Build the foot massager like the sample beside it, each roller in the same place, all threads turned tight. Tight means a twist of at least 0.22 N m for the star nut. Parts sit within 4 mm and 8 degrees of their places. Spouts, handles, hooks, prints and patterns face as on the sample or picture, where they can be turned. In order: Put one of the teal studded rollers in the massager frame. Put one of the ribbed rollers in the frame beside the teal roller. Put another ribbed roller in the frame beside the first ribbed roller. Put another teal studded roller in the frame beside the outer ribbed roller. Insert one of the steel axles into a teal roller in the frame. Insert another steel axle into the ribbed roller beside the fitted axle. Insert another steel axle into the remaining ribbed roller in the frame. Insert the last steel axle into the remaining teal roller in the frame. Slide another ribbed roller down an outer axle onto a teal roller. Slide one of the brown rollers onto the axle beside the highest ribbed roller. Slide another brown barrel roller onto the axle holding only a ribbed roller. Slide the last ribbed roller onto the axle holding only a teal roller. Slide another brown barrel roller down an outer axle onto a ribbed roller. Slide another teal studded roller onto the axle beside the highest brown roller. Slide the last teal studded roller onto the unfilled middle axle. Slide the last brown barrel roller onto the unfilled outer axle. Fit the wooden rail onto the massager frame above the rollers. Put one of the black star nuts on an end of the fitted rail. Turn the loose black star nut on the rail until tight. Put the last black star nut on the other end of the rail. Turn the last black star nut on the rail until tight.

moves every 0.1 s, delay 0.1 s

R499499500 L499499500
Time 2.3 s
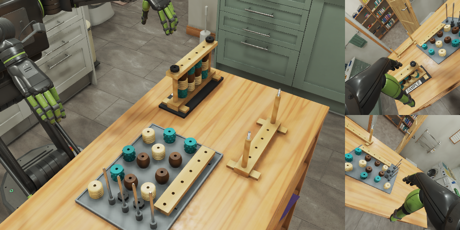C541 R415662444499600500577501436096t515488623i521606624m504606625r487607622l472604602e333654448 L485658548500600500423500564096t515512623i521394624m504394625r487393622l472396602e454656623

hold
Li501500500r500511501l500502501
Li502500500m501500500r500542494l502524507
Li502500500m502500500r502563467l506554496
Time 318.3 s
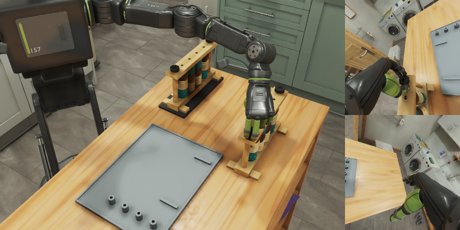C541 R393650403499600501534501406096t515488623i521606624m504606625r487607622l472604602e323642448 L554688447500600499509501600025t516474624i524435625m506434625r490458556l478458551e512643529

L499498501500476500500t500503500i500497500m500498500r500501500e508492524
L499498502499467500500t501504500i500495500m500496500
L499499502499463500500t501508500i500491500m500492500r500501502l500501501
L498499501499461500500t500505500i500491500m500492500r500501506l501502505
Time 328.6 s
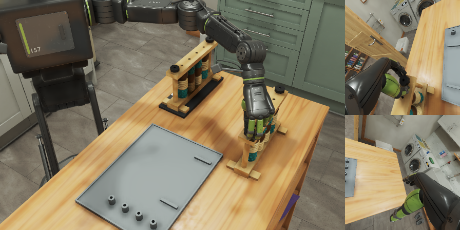C541 R393650403499600501534501406096t515488623i521606624m504606625r487607622l472604602e323642448 L555688447501600499478501598035t515479625i524430625m506429626r490457557l478458551e515641538

L498498500499461500500r500501504l500500504
L499499500500460501500l500500502e494489487
L499498500500456501500r500500502l500500502
L499498501500451500500
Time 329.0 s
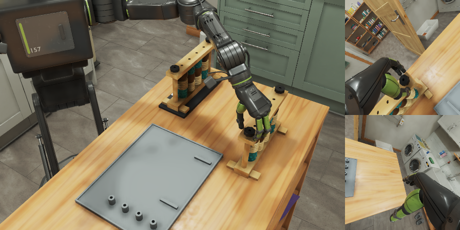C541 R393650403499600501534501406096t515488623i521606624m504606625r487607622l472604602e323642448 L554688447500600499429501570044t515483625i524424625m506424626r490459562l478460556e515636538

L499498501500447500500r500500502e478493457
L499499501500447500500r500500502l501500501
L498497501500453500500r500500502
L497499502500462501500
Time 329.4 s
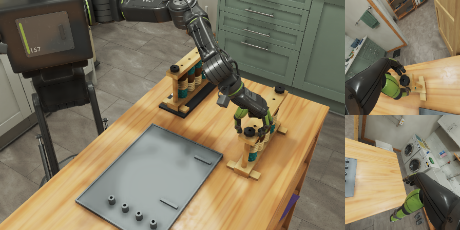C541 R393650402499600501534501406096t515488623i521606624m504606625r487607622l472604602e323642448 L555688447501600499400501495044t515482625i524424625m506424626r490459564l479460559e504634518

L498499502500476501500r500501501l500501501
L498500502500490500500
hold
hold
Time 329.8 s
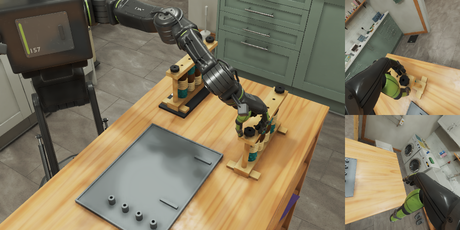C541 R392650402499600501535501406096t515488623i521606624m504606625r487607622l472604602e323642448 L555688446500600499406500467044t515482625i524424625m506424626r490460566l479461559e498637510

hold
hold
hold
L498499502
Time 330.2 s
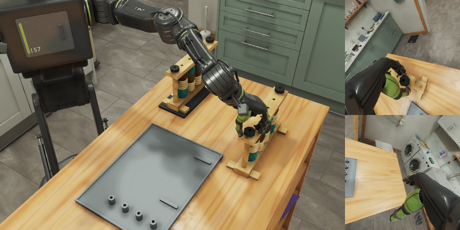C541 R393650403499600501534501406096t515488623i521606624m504606625r487607622l472604602e323642448 L555688447500600499406500467044t515482625i524424625m506424626r490460566l478461560e498637510

hold
hold
hold
hold
